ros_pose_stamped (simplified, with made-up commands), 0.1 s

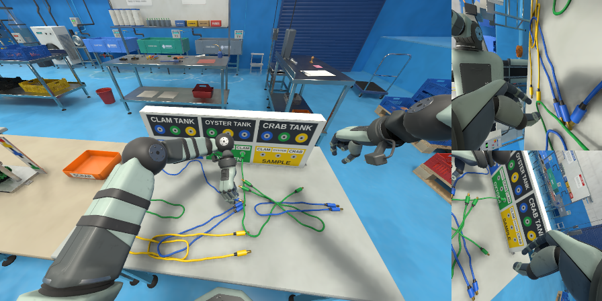R 479 -275 1075, 8 -19 -98, 91 42 -1, 10, tips 13 23 105, 13 56 105, 5 37 63, -8 34 55. L 432 10 881, -18 -51 -84, 96 -28 -3, 11, tips 13 -23 104, 13 -56 105, 6 -36 62, -9 -34 55. Base. Head 7 41. Camera 138 8 1369, 74 9 -66, 12 -99 0
right_pose: {position: {x: 0.4786, y: -0.2753, z: 1.0754}, orientation: {x: 0.534, y: 0.839, z: -0.057, w: 0.084}}
right_gripper: {position: 0.0101}
right_thumb: {thumb_x: 0.0128, thumb_y: 0.0234, thumb_z: 0.1045}
right_index: {index_x: 0.0129, index_y: 0.0557, index_z: 0.1051}
right_middle: {middle_x: 0.0049, middle_y: 0.0365, middle_z: 0.0627}
right_ring: {ring_x: -0.0084, ring_y: 0.0338, ring_z: 0.0553}
left_pose: {position: {x: 0.4320, y: 0.0101, z: 0.8805}, orientation: {x: 0.765, y: 0.579, z: -0.234, w: 0.155}}
left_gripper: {position: 0.0108}
left_thumb: {thumb_x: 0.0127, thumb_y: -0.0226, thumb_z: 0.1042}
left_index: {index_x: 0.0126, index_y: -0.0557, index_z: 0.1050}
left_middle: {middle_x: 0.0056, middle_y: -0.0364, middle_z: 0.0624}
left_ring: {ring_x: -0.0085, ring_y: -0.0335, ring_z: 0.0553}
base: {forward: 0.0000, left: 0.0000, turn_left: 0.000}
head: {pan: 0.116, tilt: 0.723}

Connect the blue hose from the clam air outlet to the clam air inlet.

right_pose: {position: {x: 0.4784, y: -0.2754, z: 1.0755}, orientation: {x: 0.534, y: 0.839, z: -0.057, w: 0.084}}
right_gripper: {position: 0.0098}
right_thumb: {thumb_x: 0.0129, thumb_y: 0.0234, thumb_z: 0.1045}
right_index: {index_x: 0.0132, index_y: 0.0552, index_z: 0.1058}
right_middle: {middle_x: 0.0049, middle_y: 0.0364, middle_z: 0.0627}
right_ring: {ring_x: -0.0084, ring_y: 0.0338, ring_z: 0.0557}
left_pose: {position: {x: 0.4603, y: 0.0243, z: 0.8789}, orientation: {x: 0.767, y: 0.575, z: -0.237, w: 0.157}}
left_gripper: {position: 0.0110}
left_thumb: {thumb_x: 0.0128, thumb_y: -0.0227, thumb_z: 0.1042}
left_index: {index_x: 0.0126, index_y: -0.0556, index_z: 0.1049}
left_middle: {middle_x: 0.0055, middle_y: -0.0365, middle_z: 0.0626}
left_ring: {ring_x: -0.0086, ring_y: -0.0338, ring_z: 0.0549}
base: {forward: 0.0000, left: 0.0002, turn_left: 0.000}
